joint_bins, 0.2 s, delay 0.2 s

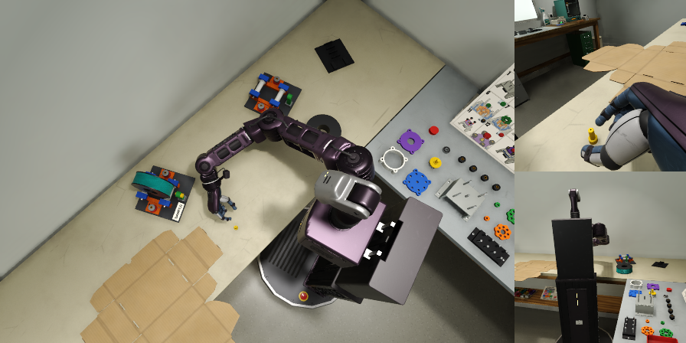R joints 66 14 -92 73 129 -72 -34, 350 83 75, -73 -6 -69, -8 100 0, 17, tips 13 19 104, 13 59 105, 6 37 62, -8 34 56, -18 32 50. Torso joints 691. Base. Camera 150 225 1305, 15 -25 -96, -86 -50 -1

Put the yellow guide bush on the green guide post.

123 122 126 130 123 137 132 52 128 128 128 128 128 128 128 128 128 128 128 128 128 128 128 128 128 128 128
